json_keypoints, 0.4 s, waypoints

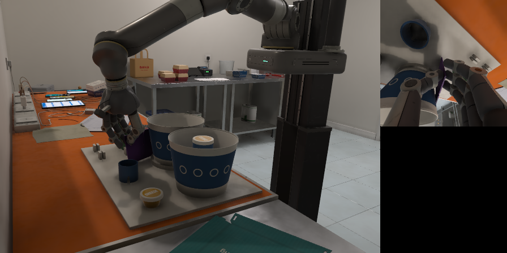R 682 184 105, -15 -27 -95, 72 -69 8, 0, tips 0 -12 175, 30 8 176, 0 10 178, -30 7 177. Base. Camera 759 1104 398, -28 -92 -27, -96 29 3
{"arm": {"points": [699.6, 215.7, 219.4, 674.7, 190.4, 104.3, 689.1, 176.6, 106.0], "thumb": [0.0, -12.0, 175.5], "index": [30.3, 7.8, 176.5], "middle": [0.0, 10.0, 178.4], "ring": [-30.3, 7.0, 177.4]}, "base": [0.0, 0.0, 0.000]}

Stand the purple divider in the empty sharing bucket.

{"arm": {"points": [737.8, 230.4, 218.9, 712.3, 206.1, 103.7, 726.2, 191.8, 105.4], "thumb": [0.0, -6.0, 173.0], "index": [30.3, 7.7, 176.3], "middle": [0.0, 4.4, 176.4], "ring": [-30.3, 4.8, 176.4]}, "base": [-0.2, 0.0, 0.000]}
